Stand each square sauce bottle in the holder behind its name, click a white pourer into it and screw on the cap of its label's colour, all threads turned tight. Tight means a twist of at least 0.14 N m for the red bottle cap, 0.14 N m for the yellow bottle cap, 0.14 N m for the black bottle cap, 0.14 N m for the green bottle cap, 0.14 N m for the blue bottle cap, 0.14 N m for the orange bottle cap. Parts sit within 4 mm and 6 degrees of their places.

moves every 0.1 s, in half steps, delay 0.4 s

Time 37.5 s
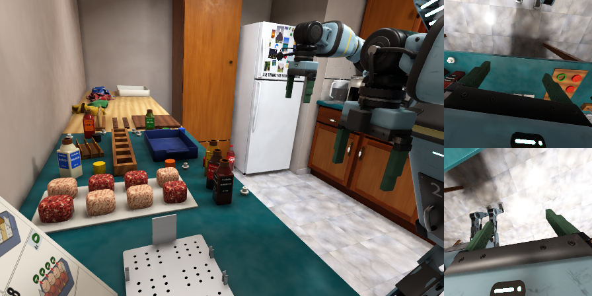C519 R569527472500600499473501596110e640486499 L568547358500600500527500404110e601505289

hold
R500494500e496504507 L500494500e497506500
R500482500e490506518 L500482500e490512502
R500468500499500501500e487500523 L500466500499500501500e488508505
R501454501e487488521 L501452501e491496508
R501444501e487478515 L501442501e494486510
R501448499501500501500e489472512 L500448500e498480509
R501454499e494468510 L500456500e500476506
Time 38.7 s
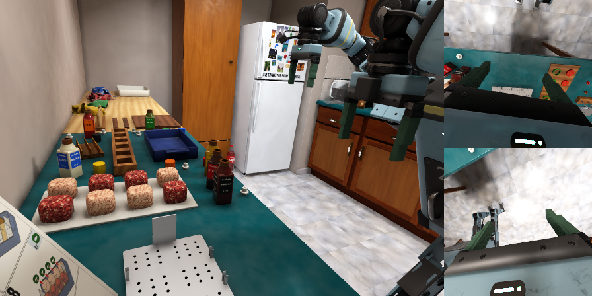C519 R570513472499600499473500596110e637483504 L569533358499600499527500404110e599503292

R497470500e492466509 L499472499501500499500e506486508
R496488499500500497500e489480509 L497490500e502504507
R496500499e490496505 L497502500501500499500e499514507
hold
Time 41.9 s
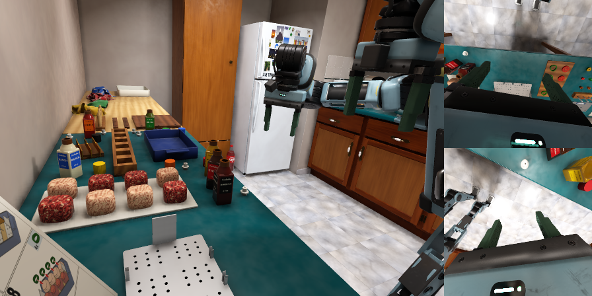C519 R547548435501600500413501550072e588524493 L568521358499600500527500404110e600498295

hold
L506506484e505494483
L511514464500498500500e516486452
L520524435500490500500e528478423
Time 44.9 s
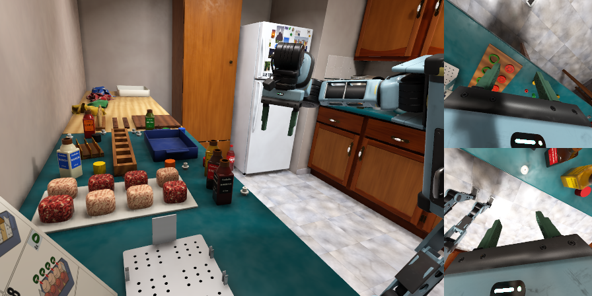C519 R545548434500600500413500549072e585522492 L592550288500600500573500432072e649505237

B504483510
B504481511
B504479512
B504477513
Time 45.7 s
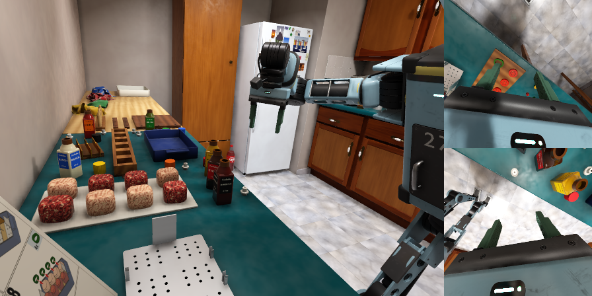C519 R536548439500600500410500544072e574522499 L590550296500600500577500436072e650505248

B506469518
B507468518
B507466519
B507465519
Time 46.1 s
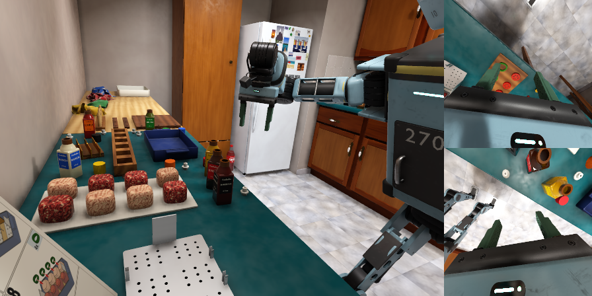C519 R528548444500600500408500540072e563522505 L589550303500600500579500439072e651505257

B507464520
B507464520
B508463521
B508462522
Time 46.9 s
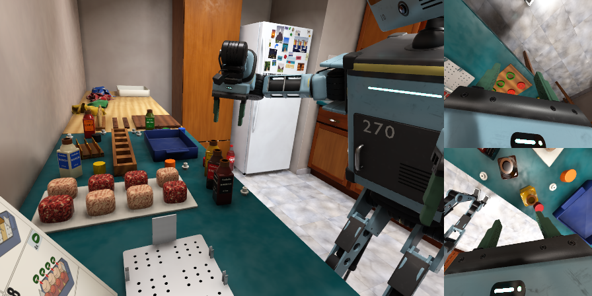C519 R507548453500600500404500529072e535522518 L583549320500600500586500449072e650505281

B508460523
B508459523
B508459522
B509459523
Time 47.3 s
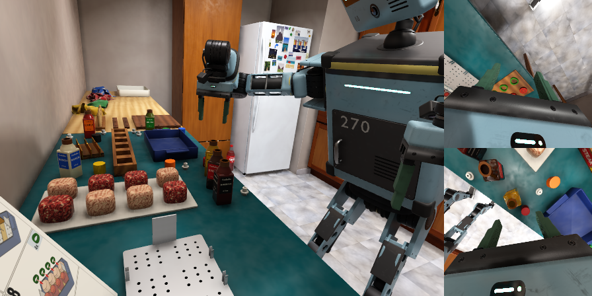C519 R495548457500600500403500523072e518522523 L580549329500600500589500454072e649505296

B509459523
B508460523
B508460522
R501500501 B508461522
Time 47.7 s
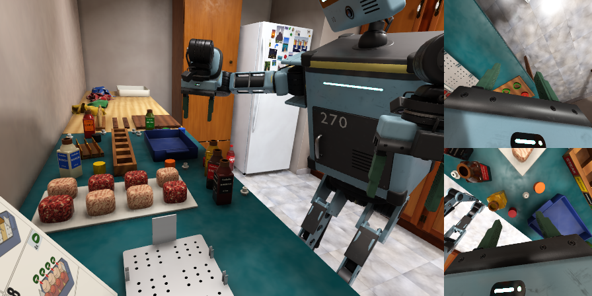C519 R481548461500600500401500516072e500522528 L574549339500600500592500461072e646505310

B508461521
B508462521
B507463521
B507464521
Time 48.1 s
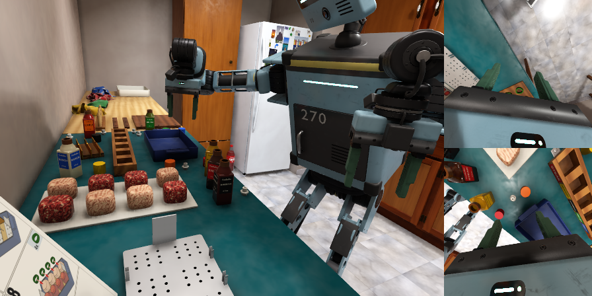C519 R467548463500600500400500509072e482522532 L569549348500600500595500467072e643505324

B507464520
B507465519
B507467518
B506469517
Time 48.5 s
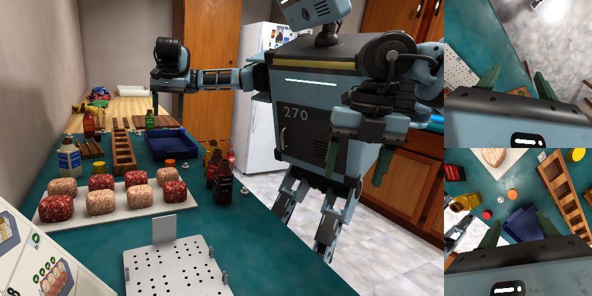C519 R456548464500600500400500503072e465522534 L564549355500600500596500473072e638505337

B506470517
B506471516
B505472515
B505474514
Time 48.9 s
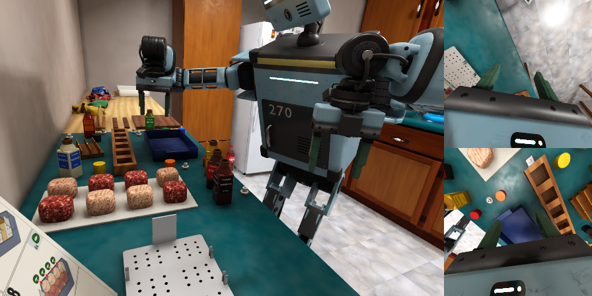C519 R443548465500600500400500497072e449522535 L558549363500600500598500479072e634505348

B505476514
B504478513
B504480511
B504482510
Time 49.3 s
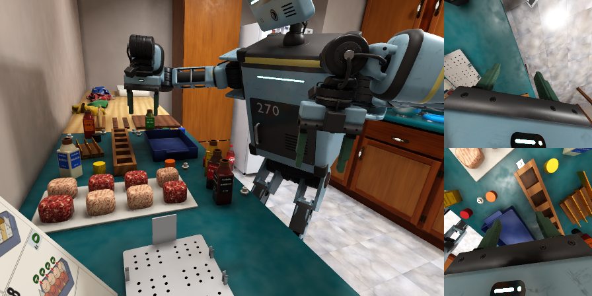C519 R433548465500600500400500492072e436522535 L553549369500600500599500484072e629505358

B503483509
B502485508
B502488507
B502490506
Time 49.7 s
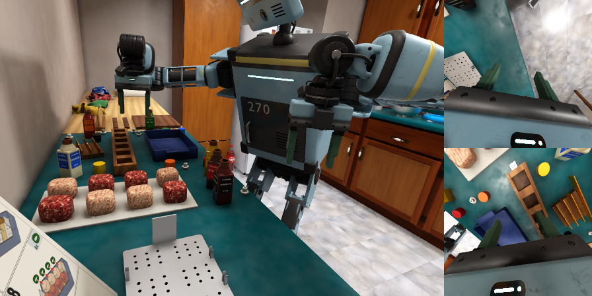C519 R426548465500600500401500488072e425522535 L549549373500600500599500487072e626505365

B502491505
B502493504
B501496502
hold
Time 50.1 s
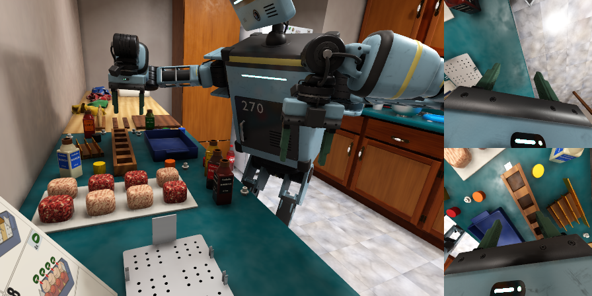C519 R422548464500600500401500486072e419522535 L547549376500600500599500490072e623505370

hold
hold
hold
hold
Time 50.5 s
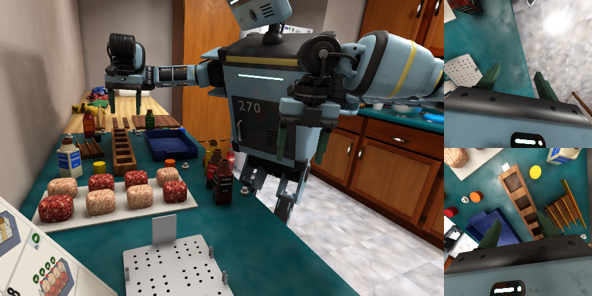C519 R419548464500600500401500485072e415522534 L545549376500600500600500490072e622505372

hold
hold
R515500489e498494493
R534502477e496486480
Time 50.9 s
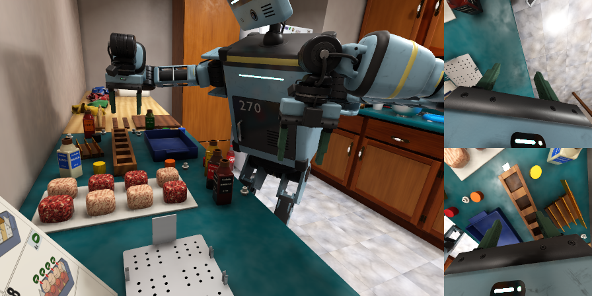C519 R420548464500600500401500485072e416522534 L546549376500600500600500490072e622505371

R564502458500496500500e495472461
R589504443500494500500e495460439
R604504432499494501500e500458419
R608506430500494500500e506466406
R611504430500494500500e515480396
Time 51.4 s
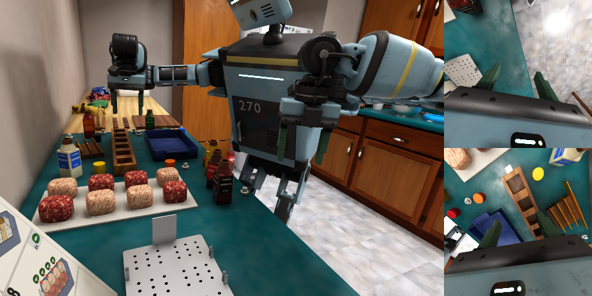C519 R422548463500600500401500485072e415521532 L546549376500600500600500490072e622505371

R611508430499494499500e525490391
R612508428499492499500e532478392
R609506429499492499500e542476390
R609504429500492500500e552486391
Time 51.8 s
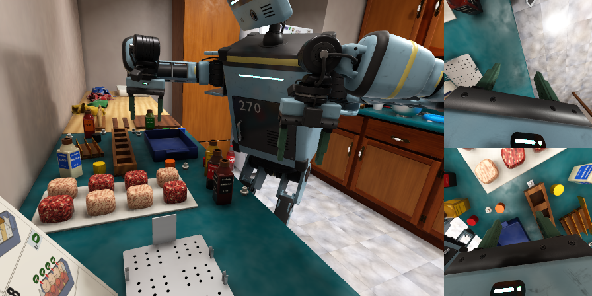C519 R441549450500600500402500482072e415513516 L546549376500600500600500490072e622505371

R608506430500494500500e560496393
R609506429499494499500e569498398
R611508430499492499500e577500405
R605504433e582496415
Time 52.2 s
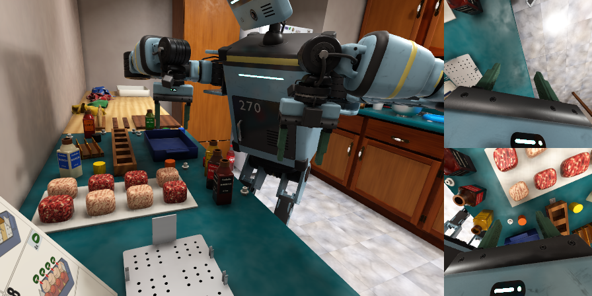C519 R467551433500600500403500476072e422509492 L546550376500600500600500490072e622505372

R596508438497496500500e581498427
R570514455
R540518474
R515518489
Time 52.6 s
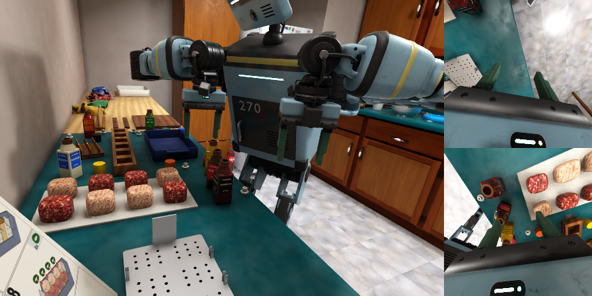C519 R491552417500600501404500471072e437508470 L546549376500600500600500490072e622505372

R504512496
R500506500
hold
hold
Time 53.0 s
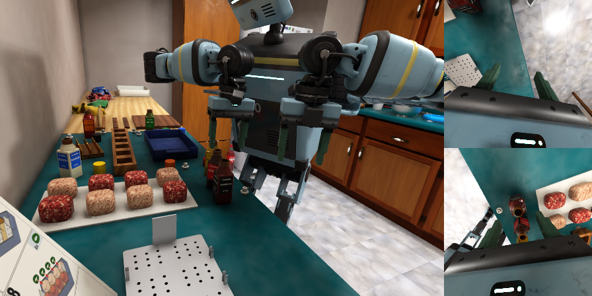C519 R506555407500600500405500470072e451509458 L546550376500600500600500490072e622505372

R495538506500498500500
R492576512
R494598510
R497594503
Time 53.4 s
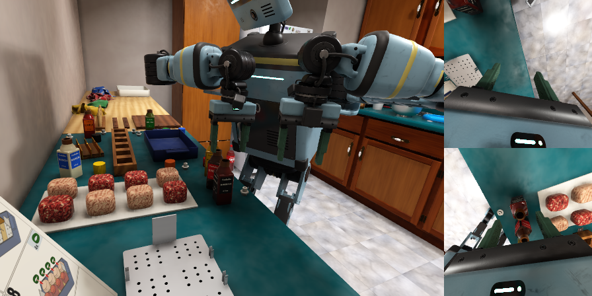C519 R507557407500600500405500470072e451510458 L546549376500600500600500490072e622505372

R500570500
R500536500500498500467e500512500
R500512500500496500500
R500502500500496500500
